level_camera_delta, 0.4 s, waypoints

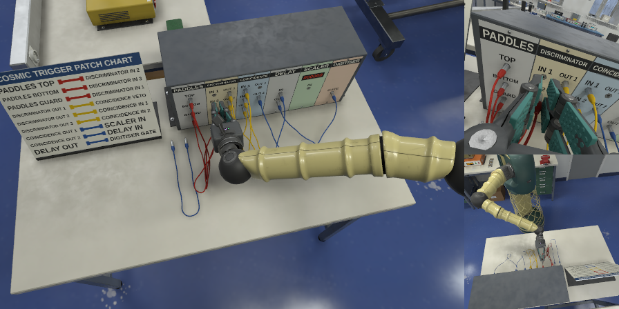R -22 792 524, -21 34 92, 97 0 22, 11. Camera 989, 2 90 44, 100 -2 0

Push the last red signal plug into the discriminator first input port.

R493500540500500500490
